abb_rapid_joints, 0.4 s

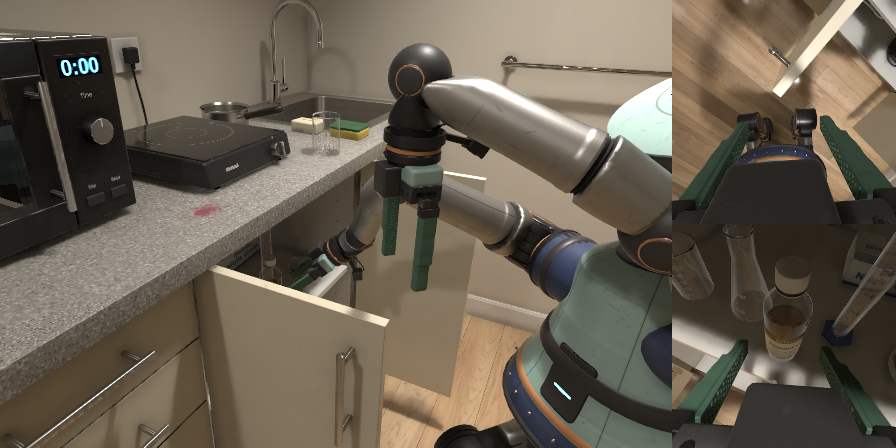R joints 120 8 130 111 138 50 57, 452 -559 617, 67 -33 -66, -44 -90 0, 80. L joints 144 -18 -126 32 -21 111 -134, 407 -56 949, 0 0 -100, 0 -100 0, 80. Torso joints 16. Camera 649 409 1244, -28 -86 -42, -95 30 2
T_ROB_R: MoveAbsJ [119.7,7.6,129.6,111.1,137.8,49.9,56.9], vmax, fine, tool0;
T_ROB_R: g_MoveTo 80.0;
T_ROB_L: MoveAbsJ [143.9,-18.0,-126.0,32.3,-20.7,110.9,-133.9], vmax, fine, tool0;
T_ROB_L: g_MoveTo 80.0;
Set_torso [15.6];

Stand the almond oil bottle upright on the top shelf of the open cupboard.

T_ROB_R: MoveAbsJ [125.3,3.8,124.6,128.6,137.6,60.0,50.2], vmax, fine, tool0;
T_ROB_L: MoveAbsJ [144.0,-17.9,-125.9,32.3,-20.7,110.8,-133.9], vmax, fine, tool0;
